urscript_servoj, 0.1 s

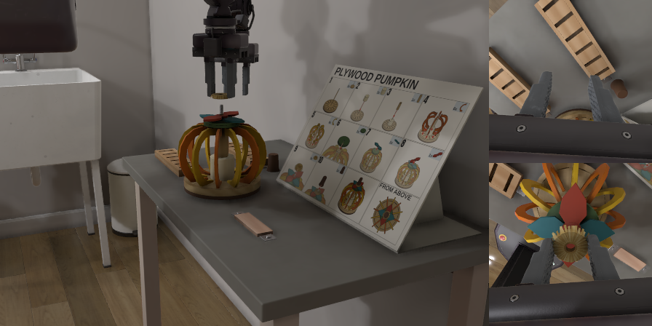R joints 108 10 -110 98 -71 15 -41, 438 10 977, 0 0 -100, 63 -78 0, 37. L joints 102 32 -116 75 -73 14 1, 575 231 943, 0 0 -100, 74 -67 0, 40. Torso joints 757. Base. Camera -16 -1044 1146, 42 87 -28, 90 -44 0
servoj([1.8862, 0.1725, -1.9183, 1.7074, -1.2416, 0.2642, -0.7215]) # right
rq_move(170) # right
servoj([1.7731, 0.5667, -2.0276, 1.3119, -1.2727, 0.2510, 0.0106]) # left
rq_move(162) # left
set_torso([0.757])
set_base([0.000, 0.000, 0.0000])

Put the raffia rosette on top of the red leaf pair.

servoj([1.8743, 0.1714, -1.9244, 1.7057, -1.2333, 0.2511, -0.7220]) # right
rq_move(184) # right
servoj([1.7733, 0.5678, -2.0274, 1.3131, -1.2724, 0.2507, 0.0105]) # left
set_base([0.000, 0.000, 0.0004])
